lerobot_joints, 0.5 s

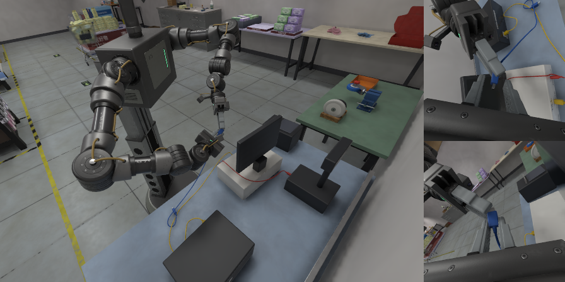R joints 43 68 -65 111 -17 31 -94, 468 -224 325, 21 95 -21, 82 -29 -50, 17. L joints 99 -2 -112 102 -23 -21 -153, 476 -199 343, 24 -72 -65, -25 60 -76, 36. Torso joints 893. Base. Camera 614 -864 871, -20 72 -67, 97 22 -6
{"right_j1.pos": 43.2, "right_j2.pos": 68.5, "right_j3.pos": -65.4, "right_j4.pos": 111.4, "right_j5.pos": -17.2, "right_j6.pos": 31.0, "right_j7.pos": -94.2, "right_grip.pos": 15, "left_j1.pos": 98.5, "left_j2.pos": -1.6, "left_j3.pos": -111.5, "left_j4.pos": 102.3, "left_j5.pos": -23.3, "left_j6.pos": -20.8, "left_j7.pos": -152.9, "left_grip.pos": 32, "t1.pos": 892.7, "forward.pos": 0.0, "left.pos": 0.0, "turn_left.pos": 0.0}

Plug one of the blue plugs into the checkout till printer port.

{"right_j1.pos": 42.7, "right_j2.pos": 69.0, "right_j3.pos": -65.2, "right_j4.pos": 112.8, "right_j5.pos": -16.6, "right_j6.pos": 28.1, "right_j7.pos": -93.2, "right_grip.pos": 0, "left_j1.pos": 102.1, "left_j2.pos": 3.3, "left_j3.pos": -110.0, "left_j4.pos": 109.6, "left_j5.pos": -25.5, "left_j6.pos": -21.5, "left_j7.pos": -149.5, "left_grip.pos": 32, "t1.pos": 892.7, "forward.pos": 0.0, "left.pos": 0.0, "turn_left.pos": 0.0}
